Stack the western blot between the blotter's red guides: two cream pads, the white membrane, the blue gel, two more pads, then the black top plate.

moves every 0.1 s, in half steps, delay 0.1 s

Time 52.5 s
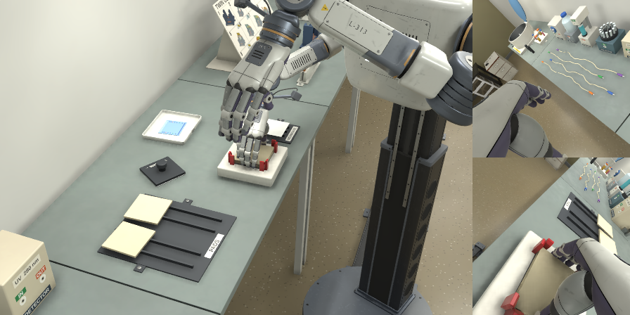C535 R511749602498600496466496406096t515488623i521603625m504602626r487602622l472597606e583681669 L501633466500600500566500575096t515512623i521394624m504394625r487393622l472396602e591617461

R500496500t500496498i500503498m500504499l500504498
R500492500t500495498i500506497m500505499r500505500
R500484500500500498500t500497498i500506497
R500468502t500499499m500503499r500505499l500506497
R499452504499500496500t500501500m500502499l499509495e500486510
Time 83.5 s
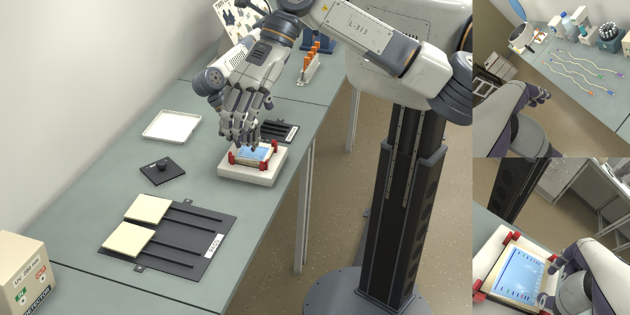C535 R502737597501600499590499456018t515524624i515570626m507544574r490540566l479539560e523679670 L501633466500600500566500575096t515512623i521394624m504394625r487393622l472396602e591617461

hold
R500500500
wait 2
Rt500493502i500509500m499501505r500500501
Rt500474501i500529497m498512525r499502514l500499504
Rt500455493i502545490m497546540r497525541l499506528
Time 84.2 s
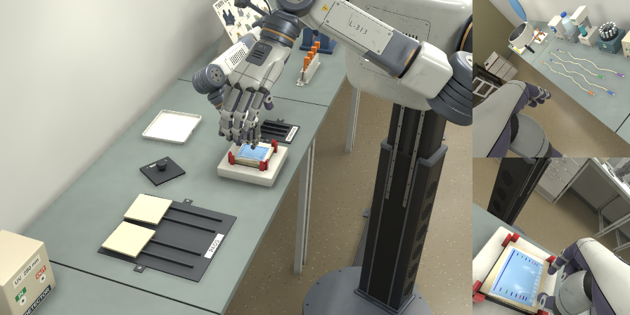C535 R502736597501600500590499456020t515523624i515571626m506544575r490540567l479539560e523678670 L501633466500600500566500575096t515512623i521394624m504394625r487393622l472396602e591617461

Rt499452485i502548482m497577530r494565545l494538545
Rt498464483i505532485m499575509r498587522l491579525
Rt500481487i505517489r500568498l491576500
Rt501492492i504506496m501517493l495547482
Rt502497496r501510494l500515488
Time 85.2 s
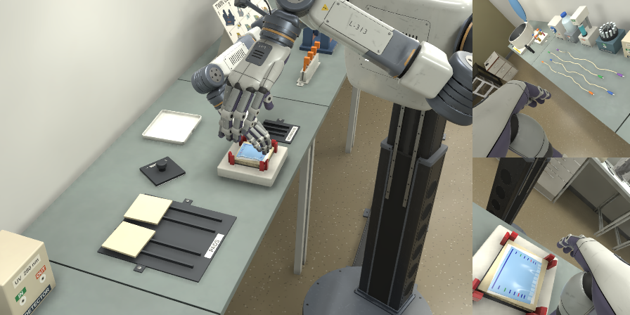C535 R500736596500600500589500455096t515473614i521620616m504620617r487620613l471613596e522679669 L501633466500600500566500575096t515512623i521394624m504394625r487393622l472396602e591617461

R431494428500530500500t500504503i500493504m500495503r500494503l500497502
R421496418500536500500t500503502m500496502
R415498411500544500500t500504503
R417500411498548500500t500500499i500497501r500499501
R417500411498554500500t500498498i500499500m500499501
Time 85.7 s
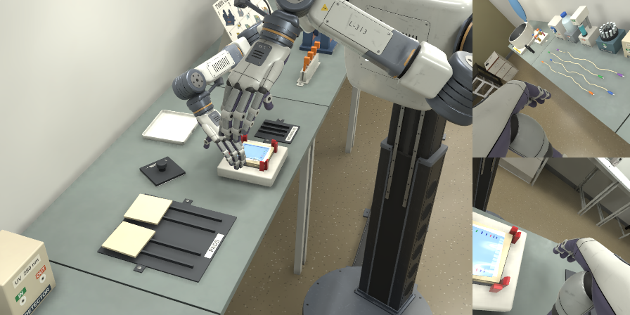C535 R484735579500600500575500434096t515481620i521611622m504612622r487612619l472608599e510684657 L501633466500600500566500575096t515512623i521394624m504394625r487393622l472396602e591617461

R417500411498556500500t500503501m500501500
R417500411498558499500t500503502i500501500m500500501
R417500411498560500500e482534426
R415500411498560500500m500499500
R417500411496560501500
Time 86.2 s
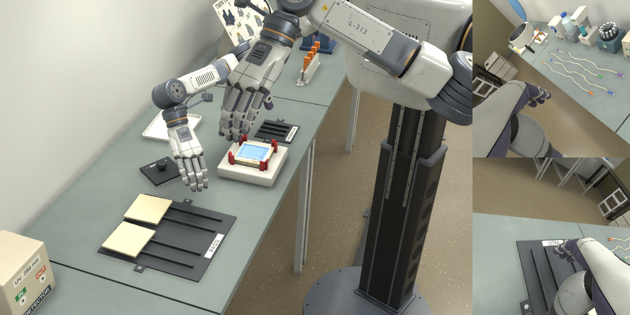C535 R464734558501600499538499408096t515483621i521610622m504611623r487611619l472608599e503692641 L501633466500600500566500575096t515512623i521394624m504394625r487393622l472396602e591617461

R417502411496560501500
R417504411499558502500
R415508411499554502500
R417516411499550502500
R422534416499546502500
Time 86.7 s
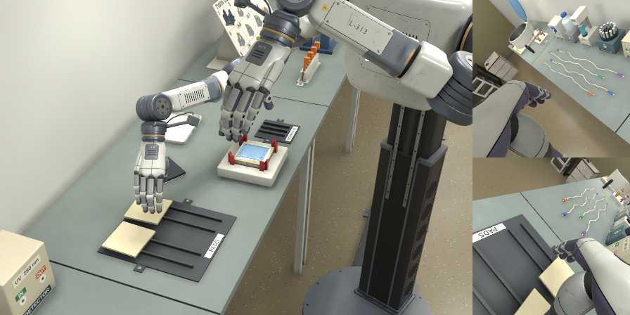C535 R444735537500600498491498400096t515484621i521610622m504611623r487611619l472608599e498696620 L501633466500600500566500575096t515512623i521394624m504394625r487393622l472396602e591617461

R430550424499540502500
R450568444499532502500
R469574464500522502500
R486564485500512502500
R497544497
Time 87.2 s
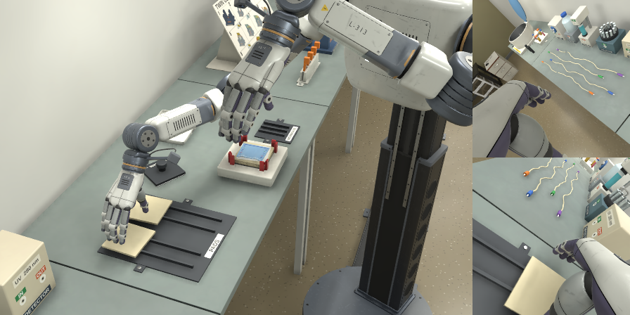C535 R429747520499600497461497408096t515484621i521610622m504611623r487611619l472608599e496696600 L501633466500600500566500575096t515512623i521394624m504394625r487393622l472396602e591617461

R500524502
hold
hold
hold
R499510496
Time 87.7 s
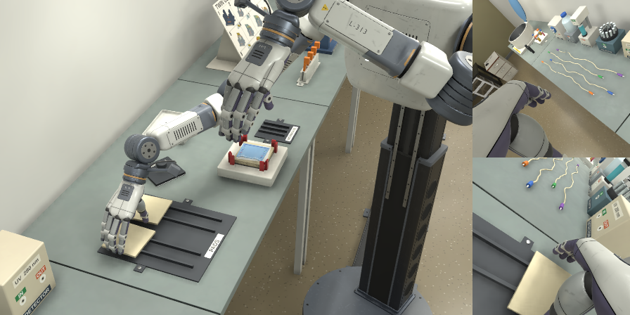C535 R428752520499600497460497409096t515484621i521610622m504611623r487611619l472608599e497696598 L501633466500600500566500575096t515512623i521394624m504394625r487393622l472396602e591617461

R499522494
R501528496
R500528500
R500518500
hold
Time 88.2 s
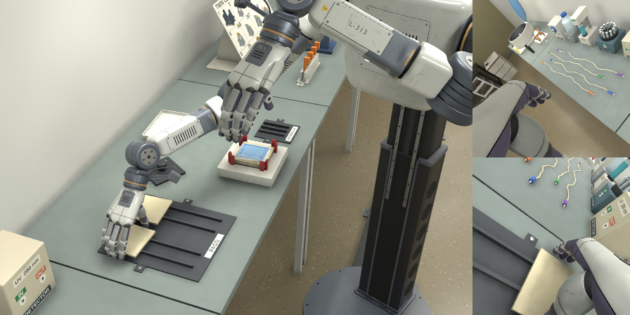C535 R428758519499600497460497409096t515484621i521610622m504611623r487611619l472608599e498697596 L501633466500600500566500575096t515512623i521394624m504394625r487393622l472396602e591617461

hold
hold
Rt500512503i500488503m500489502r500487502l500491506
hold
R500502502m500490502l500491505
Rt500495498m500493501r500498501l501493503
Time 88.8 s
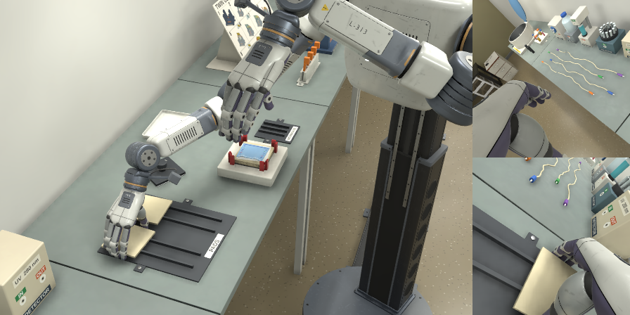C535 R428758519499600497460497409096t515489623i521601624m504601625r487601621l472601604e498696595 L501633466500600500566500575096t515512623i521394624m504394625r487393622l472396602e591617461

Rt500498499i500494501m500498500r500498501l500495502
Rt500504501i500493502
Rt500512503i500493501m500499500
Rt500512503i500495501
Rt500511503i500493501m500498501l500499501
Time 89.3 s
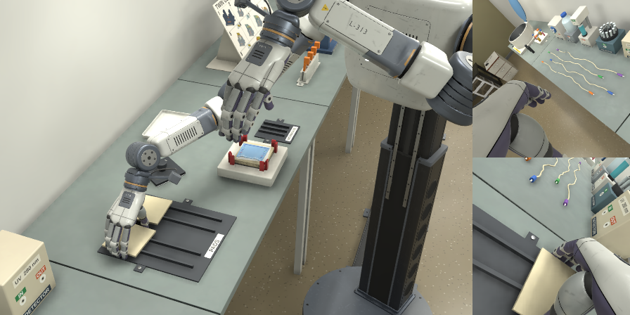C535 R428758520498600497460497409096t515488622i521599625m504600625r487600622l472595607e498697596 L501633466500600500566500575096t515512623i521394624m504394625r487393622l472396602e591617461

Rt500509502
R500502500i500491502m500496501
R500502500m500497500
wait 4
R500496500
R500484500
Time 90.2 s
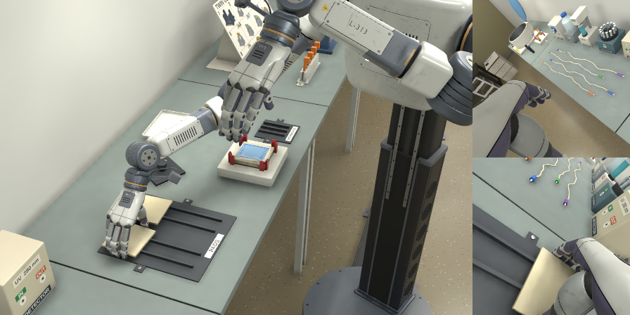C535 R428758520499600497460497409096t515488623i521600625m504600625r487600622l472594608e498697596 L501633466500600500566500575096t515512623i521394624m504394625r487393622l472396602e591617461

R500462502
R503436503
R516416517
R535410535500498500500
R557424558
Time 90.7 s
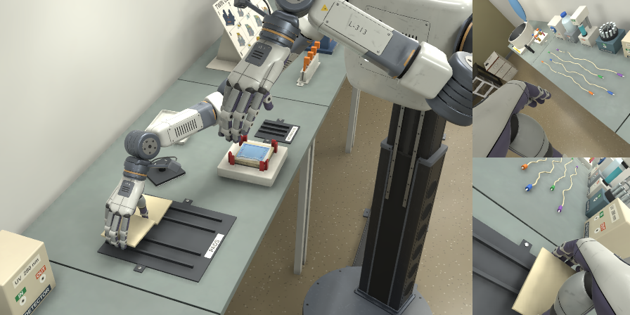C535 R429747521498600497460497409096t515489623i521600625m504600625r487600622l472594608e497697601 L501633466500600500566500575096t515512623i521394624m504394625r487393622l472396602e591617461

R573444575t498509502r501498500e534520601
R584468585500498498500
R587484588
R589494590
R589500590500498498500
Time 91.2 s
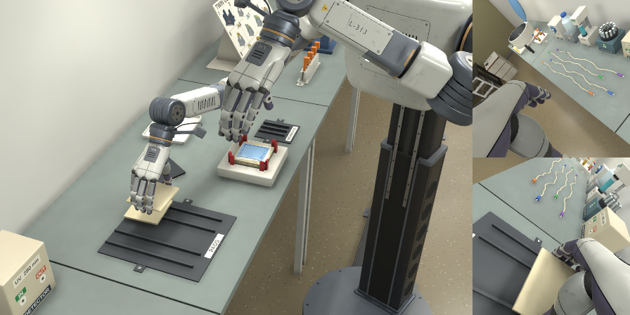C535 R446735538498600497461496408096t514488622i521599625m504600625r488600622l472594608e506701625 L501633466500600500566500575096t515512623i521394624m504394625r487393622l472396602e591618461

R589500590e570494603
R587500590500496500500t501510502i499492501r500497501e577490597
R589502590
R589502590
R589502590501498498500
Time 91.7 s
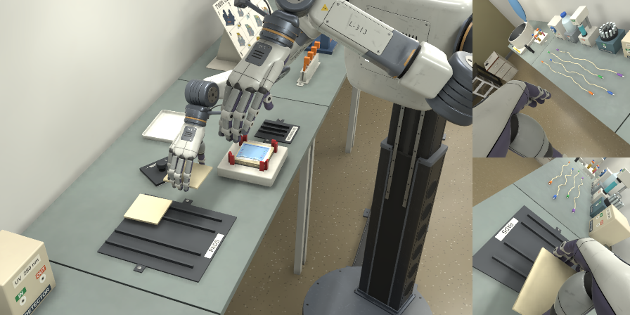C535 R468734559498600496463496407096t515488623i521600625m504600625r488600622l472594608e523699649 L501633466500600500566500575096t515512623i521394624m504394625r487393622l472396602e591618461

R589500590t499509502r500498500
R589502590e608454575
R589500588500498500500e614448565
R587502588e617436560
R589504590e621426551
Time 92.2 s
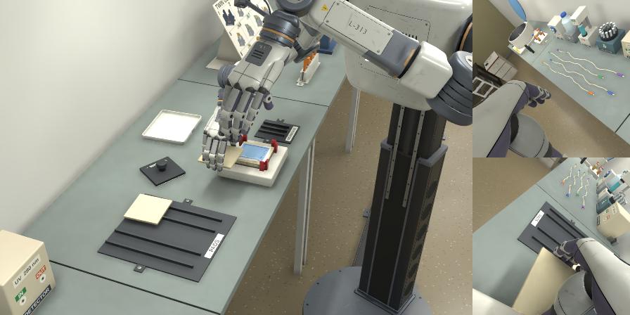C535 R489735581498600496464496407096t516488623i521600625m504600625r488600622l472594608e548689669 L501633466500600500566500575096t515512623i521394624m504394625r487393622l472396602e591618461

R584508585501498498500e629442525
R575512575e633464497
R557516556e610484480
R535518535t498510502m501497500e573494480
R517516519e538502485
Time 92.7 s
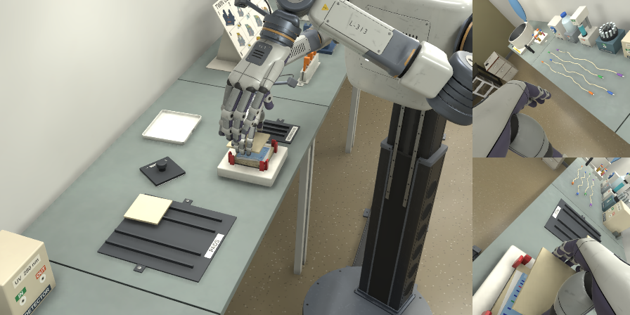C535 R508736600499600496465496406096t516488623i521600625m504600625r488600622l472594608e578677674 L501633466500600500566500575096t515512623i521394624m504394625r487393622l472396602e591618461

R506510507
hold
hold
hold
R501506496500500502500
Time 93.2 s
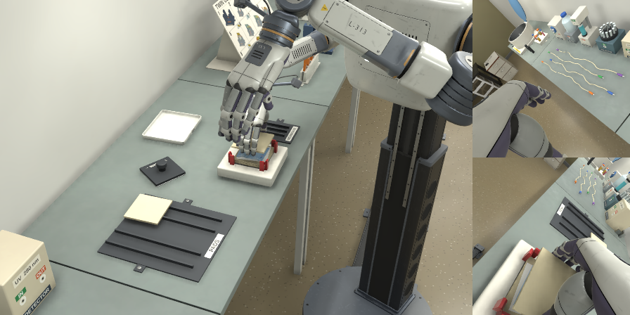C535 R510739602499600497465497406096t515488623i521600625m504600625r488600622l472594608e583677672 L501633466500600500566500575096t515512623i521394624m504394625r487393622l472396602e591618461

R501516494
R501530496
R500538498
R502534500
R500524500
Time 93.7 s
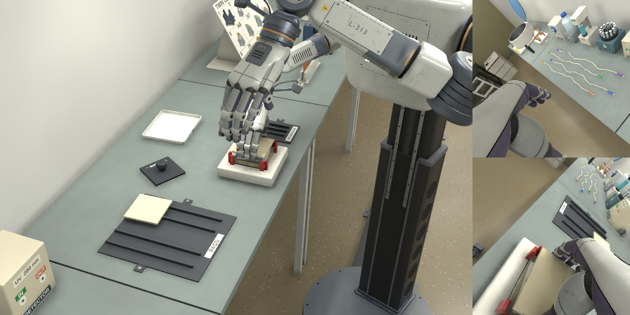C535 R510744601498600497465497406096t515488623i521600625m504600625r488600622l472594608e583679670 L501633466500600500566500575096t515512623i521394624m504394625r487393622l472396602e591618461

R502512500
R500506500
hold
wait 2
R500498500t500505501i500496501m500499500r500498500
Rt499500500i500499500m500499500r500500501
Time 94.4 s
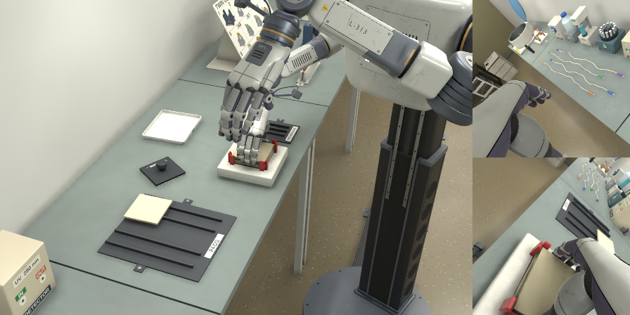C535 R511747601498600497465497406096t514488623i521600625m504600625r488600622l472594608e583680670 L501633466500600500566500575096t515512623i521394624m504394625r487393622l472396602e591618461

R500498500t500498500i500502500m500502500r500502500l500502499
R500496500t500496499i500501501m500504500r500503500l500504498
R500486500t500494498i500510498m500511498r500510497l500511494
R498474499t500491495i500512495m500512496r500511496l500515492
R488458493t500494497i500509496m500508497
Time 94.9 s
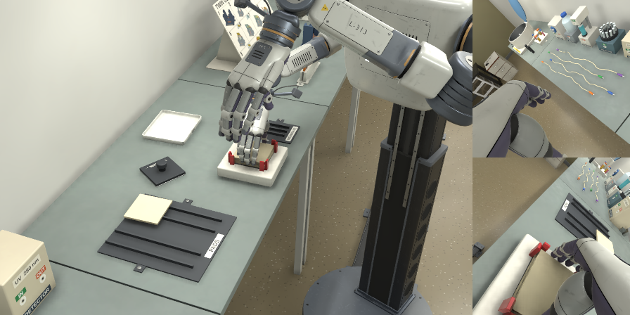C535 R511746601498600497465497406096t514484622i521604625m504605625r487605621l472596607e583680670 L501633466500600500566500575096t515512623i521394624m504394625r487393622l472396602e591618461

R475450481t500498499i500503498e483524490
R448456463t501502501i500502498l500504497e458560471
R423468444t501503501i500503498r500501500e419578464
R402480435l500502498e381576467
R396490428e360556474
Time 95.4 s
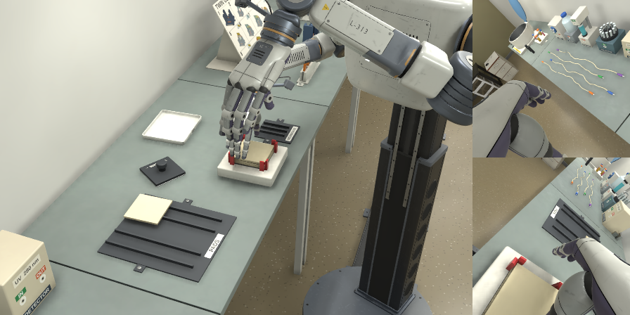C535 R502736595498600497465496406096t515480620i521609623m504613622r487613618l473608600e575688667 L502633466500600500566500575096t515512623i521394624m504394625r487393622l472396602e591617461

R395496429500498500500e357544470
R396498428l499502498
R398500428
R398500426
R398500426l499502498
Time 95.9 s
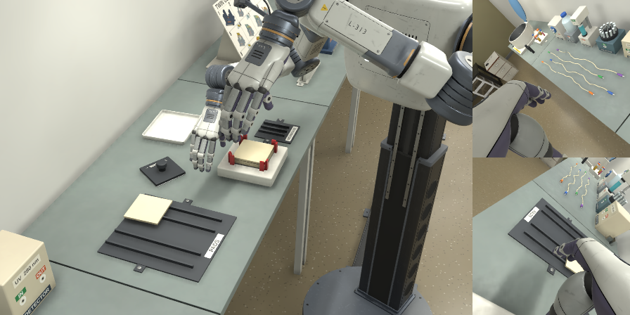C535 R477735578499600497466497406096t515481620i521609623m504613622r487614618l473607600e542699658 L501633466500600500566500575096t515512623i521394624m504394625r487393622l472396602e591618461

R396500428498498500500
R398504428e407508421
R399512430l500502498e416506413
R406530432
R413548436500498502500
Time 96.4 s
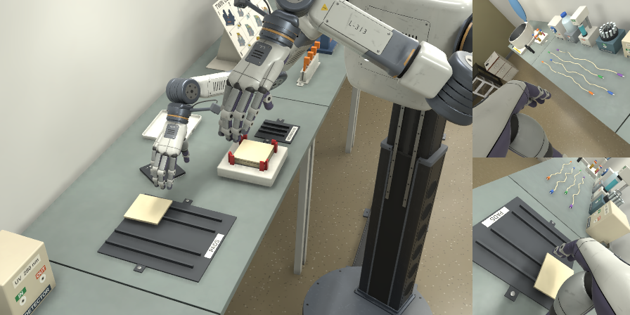C535 R452736560499600497467497406096t515481620i521609623m504613622r487614618l473606601e517702640 L501633466500600500566500575096t515512623i521394624m504394625r487393622l472396602e591617461

R435566452
R458574469l499503498
R482564486
R495544495
R500522500
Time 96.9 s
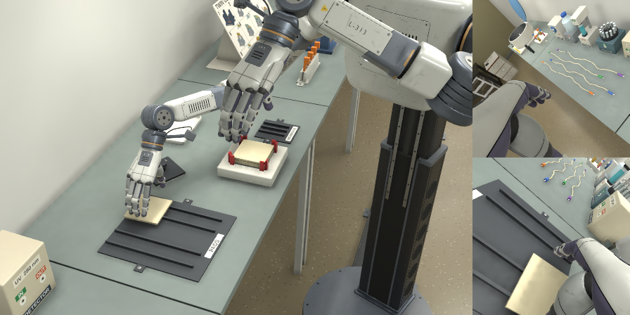C535 R437750550499600497468497405096t515481620i521609623m504613622r487614618l473606601e508702624 L501633466500600500566500575096t515512623i521394624m504394625r487393622l472396602e591617461

hold
hold
hold
R499510496t500504502i500494502m500494503r500493504l499495503
R501520494t500513505i500486503m500488504r500487504l499490506
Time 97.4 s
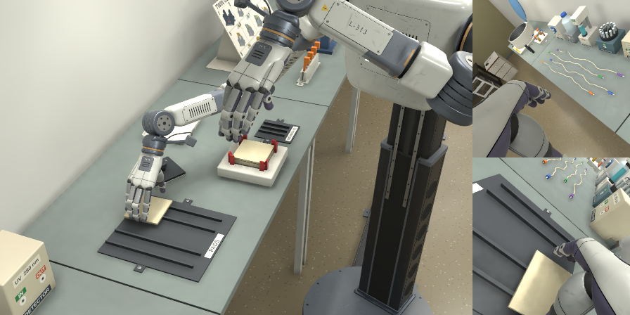C535 R437753550498600497468497405096t515481620i521608623m504613622r487614618l473606601e508703624 L501633466500600500566500575096t515512623i521394624m504394625r487393622l472396602e591617461

R501526494i500487501m500488503r500487503l500490505
R500526498t500510503i501494500m500489501r500489501l500496502
R500520502t500499499i501506498m499500500r500496500l500501499
Rt500503501i500502501m500501501
Rt500505502i499498502
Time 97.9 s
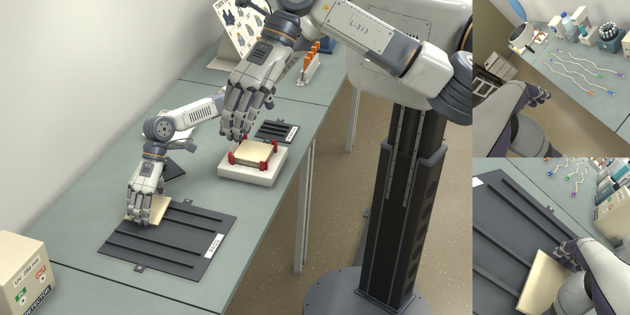C535 R437757549498600497468496405096t515488622i521602625m504602625r487598622l472597606e509703622 L502633466500600500566500575096t515512623i521394624m504394625r487393622l472396602e591617461

Ri500497501m500497500
Rt500507502i500496501m500495500r500499500
Rt500508502i500497501l500500501
Rm500497500
Rt499505501
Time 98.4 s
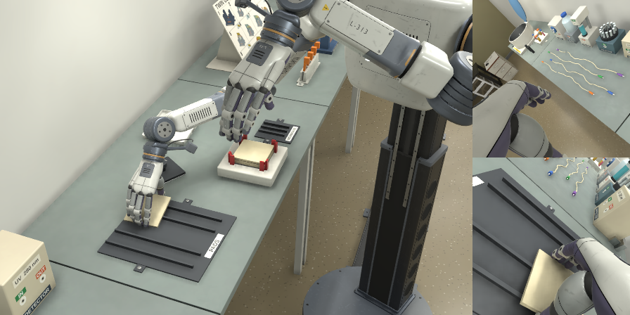C535 R437757549498600496468496405096t515489623i521601626m504602625r487598622l472598605e509703622 L501633466500600500566500575096t515512623i521394624m504394625r487393622l472396602e591617461

R500494502
R500480502
R503452503t500507502i500493500m500493500r500496500l500497502
R508428506t500507502i500494500m500495500r500495500
R527412520t500508502i500495500m500496500
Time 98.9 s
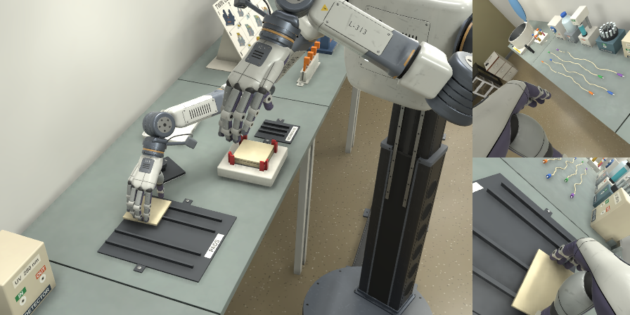C535 R438752550498600497468496405087t515495625i521596627m504597625r487596622l472596606e508703623 L501633466500600500566500575096t515512623i521394624m504394625r487393622l472396602e591618461

R547416534t500502499i500500499m500497500e522494557
R542446531i500499499m500497500
Ri500499499
R502498501500500498500t500500499i500501500m500499500
Rt500505500i500498500m500498500
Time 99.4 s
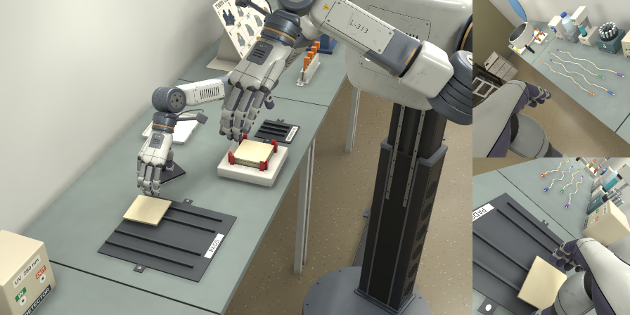C535 R445738555498600497468496405079t515498624i521593625m504592625r488593622l472593608e511701633 L502633467500600500566500575096t515512623i521394624m504394625r487393622l472396602e591617461

R498504499500500500500t500494500i500508500m500509500r500509500l500507497
R495508497500500500500t500483496i500519495m500519497r500520497l500515492
R488516493t500484496m500519497r500518496
R475530481500498498500t500488496m500512497r500511496l500508495
R467546475l500504497
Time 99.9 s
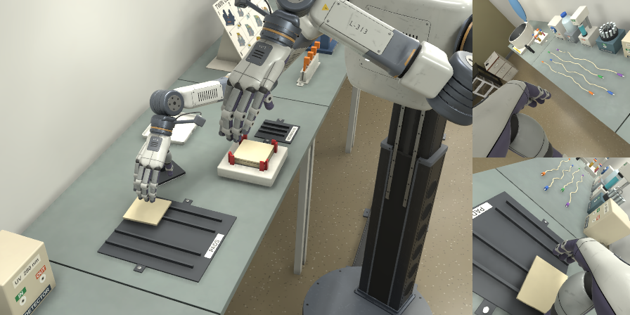C535 R443740554499600497468496405096t515485621i521611621m504610623r487611619l472606601e511702632 L501633466500600500566500575096t515512623i521394624m504394625r487393622l472396602e591617461

R465556473500498500500l500504497
R472556478t500499499l499506496
R482542486
R493526496
R500510500l500501499
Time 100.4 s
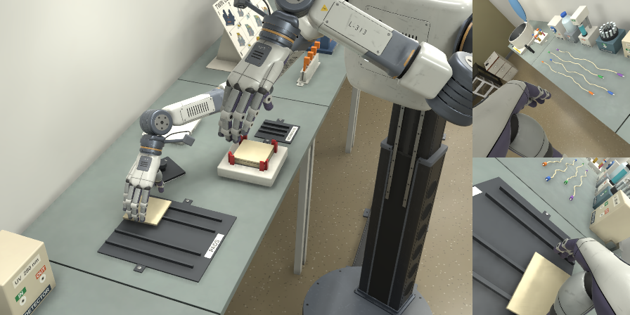C535 R436752549499600497469497405096t515482619i521612621m504612622r487613618l472611598e507702623 L501633466500600500566500575096t515512623i521394624m504394625r487393622l472396602e591617461

R502504500
hold
hold
R500512498
R500522500500498500500
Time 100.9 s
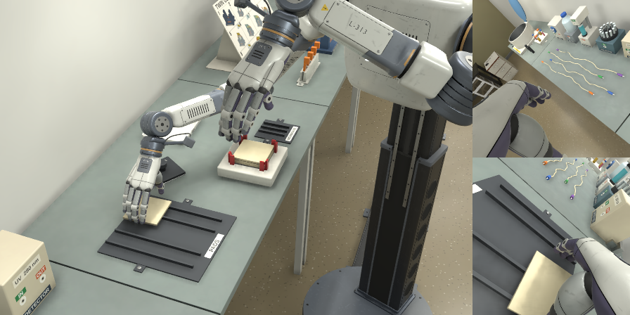C535 R437753549499600497469496405096t515482619i521612621m504612622r487613618l472611597e507702622 L501633466500600500566500575096t515512623i521394624m504394625r487393622l472396602e591617461

R500526500
R500522500
R500514500
R500508500
hold
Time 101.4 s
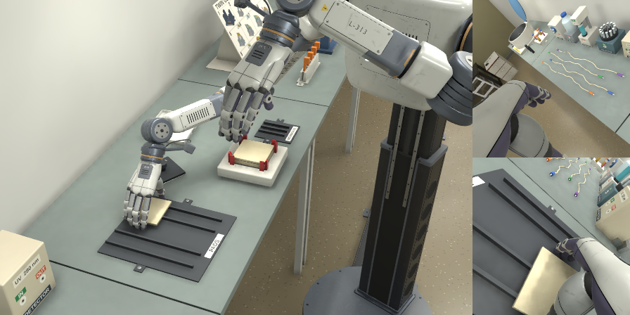C535 R437758548499600497470496405096t515482619i521612621m504612622r487613618l472611597e508703621 L501633466500600500566500575096t515512623i521394624m504394625r487393622l472396602e591617461

R500500500
hold
Rt500511505i500489505m500488503r500490504l500490507
Ri500488505
Rt500510504i500488504m500489503r500491503l500491506
Rm500493501r500488501l500492504
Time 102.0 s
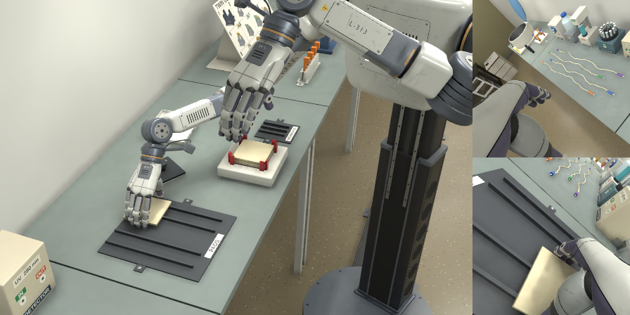C535 R437758548499600497470497405096t515487623i521604625m504602625r487604621l472602603e508703621 L501633466500600500566500575096t515512623i521394624m504394625r487393622l472396602e591617461

Rt500501500i500497501m500499500r500492500
Rt500506501i500496501m500499500r500498500
Rt500512503i500495501m500499500r500499500
Rt500514504i500494502
Rt499516504i500491501m500493500l500498501
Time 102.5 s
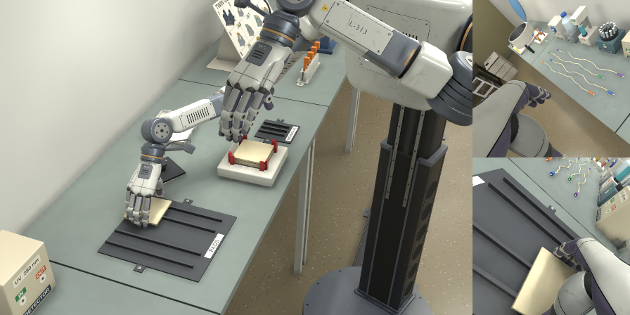C535 R437758548499600497470497405096t515488623i521601625m504600625r487600621l472596606e508703621 L501633466500600500566500575096t515512623i521394624m504394625r487393622l472396602e591617461

Ri500489501l500496502
hold
Rt500516504r500497501
hold
hold
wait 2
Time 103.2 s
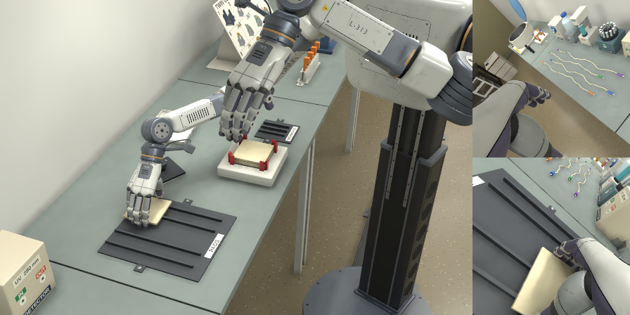C535 R437758548499600497470497405096t515487623i521599625m504599625r487600621l472592608e508703621 L501633466500600500566500575096t515512623i521394624m504394625r487393622l472396602e591617461

R500496500
R500486500
R500464502i500492501r501498500
R503436503
R518416514
R540410530500502500500
